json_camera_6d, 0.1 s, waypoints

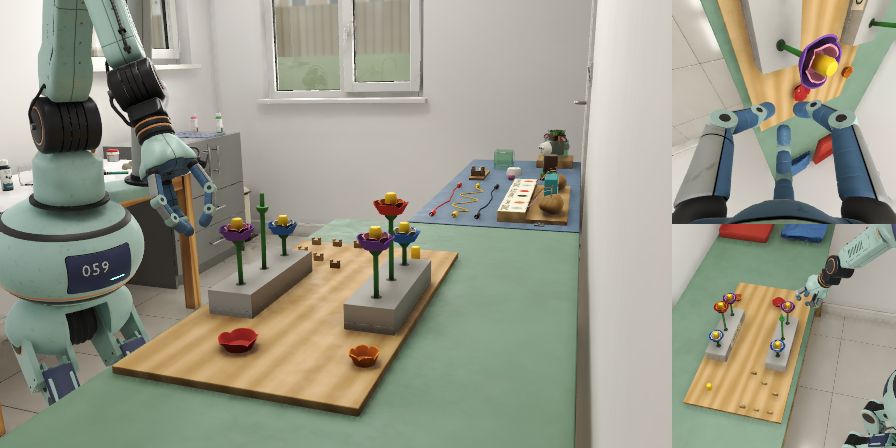R -233 -1 1010, 39 91 -14, 43 -31 -84, 25, tips 0 -20 147, 18 10 147, -18 10 146. Base. Camera 406, -3 -97 -25
{"arm": {"position": [-0.233, -0.001, 1.010], "rotation": [0.814, -0.265, 0.517, 0.434, -0.312, -0.845], "gripper": 0.025, "thumb": [0.000, -0.020, 0.147], "index": [0.018, 0.010, 0.147], "middle": [-0.018, 0.010, 0.146]}, "base": [0.000, 0.000, 0.000]}

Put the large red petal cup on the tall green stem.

{"arm": {"position": [-0.232, 0.039, 0.969], "rotation": [0.828, -0.366, 0.425, 0.393, -0.162, -0.905], "gripper": 0.024, "thumb": [0.000, -0.019, 0.146], "index": [0.018, 0.011, 0.147], "middle": [-0.018, 0.010, 0.146]}, "base": [0.000, 0.000, 0.000]}
